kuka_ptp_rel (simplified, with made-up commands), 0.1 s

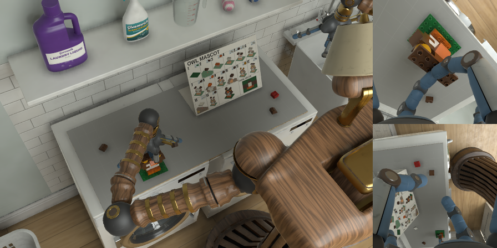R joints 90 96 -75 124 104 -99 -92, 472 -477 438, 0 0 -100, -62 79 0, 44, tips 0 -32 179, 143 0 160, 0 32 179, -145 0 158. L joints 79 71 -103 122 67 -90 43, 520 377 136, 0 0 -100, -100 4 0, 0, tips 0 5 158, 145 0 159, -1 -9 158, -145 0 159. Torso joints 461. Base. Camera -266 742 1674, 46 -32 -83, -50 -86 5

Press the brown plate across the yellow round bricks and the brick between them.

R: GRIP(44.1)
L: PTP_REL {A1 0.02, A2 -0.04, A3 -0.06, A4 0.00, A5 -0.07, A6 0.03, A7 0.00}
L: SET_thumb({thumb_x 0.0, thumb_y -1.2, thumb_z -1.8})
L: SET_index({index_x -1.7, index_y 0.0, index_z 1.6})
L: SET_middle({middle_x 0.0, middle_y 1.4, middle_z -1.8})
L: SET_ring({ring_x 2.2, ring_y 0.0, ring_z 1.1})
